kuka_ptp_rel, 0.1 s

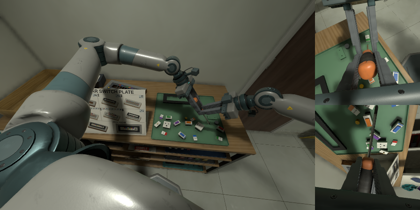R joints 86 42 -98 113 -77 40 -28, 547 -13 202, 0 71 -71, -100 0 0, 26. L joints 90 40 -98 114 -78 43 -23, 547 5 223, 0 -67 -74, -100 0 0, 33. Torso joints 771. Base. Head 27 50. Camera 125 35 672, 57 29 -77, 45 -89 0

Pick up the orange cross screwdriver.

R: PTP_REL {A1 0.15, A2 0.01, A3 0.06, A4 0.03, A5 0.13, A6 0.11, A7 0.05}
R: GRIP(0.0)
L: PTP_REL {A1 -1.62, A2 0.08, A3 2.44, A4 0.01, A5 -0.86, A6 1.75, A7 0.44}
L: GRIP(22.7)
SET_torso({t1 -1.7})
